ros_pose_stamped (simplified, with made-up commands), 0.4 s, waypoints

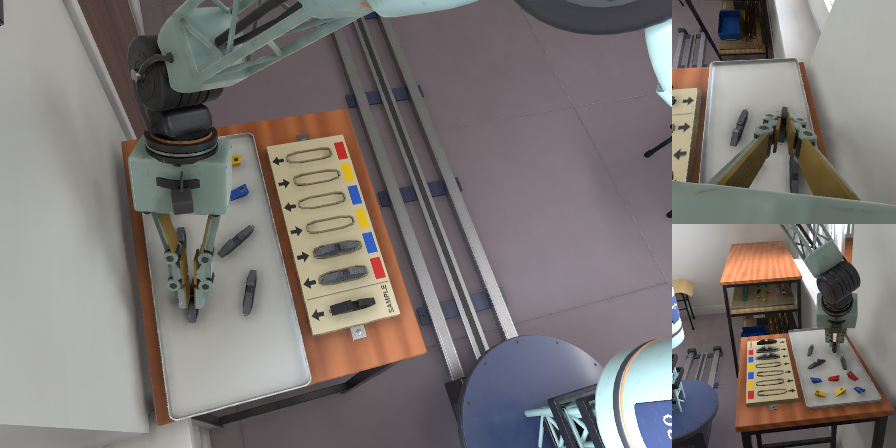R 795 -406 46, 15 54 -83, 97 -25 0, 10. Base. Camera 729 -169 805, -22 -36 -91, -96 26 13
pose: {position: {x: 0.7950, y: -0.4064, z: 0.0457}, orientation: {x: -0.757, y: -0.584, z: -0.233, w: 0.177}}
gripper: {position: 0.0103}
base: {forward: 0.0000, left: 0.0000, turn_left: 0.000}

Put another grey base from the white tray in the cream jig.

pose: {position: {x: 0.7521, y: -0.4355, z: 0.0780}, orientation: {x: -0.815, y: -0.499, z: -0.252, w: 0.151}}
gripper: {position: 0.0003}
base: {forward: 0.0000, left: -0.0001, turn_left: 0.000}
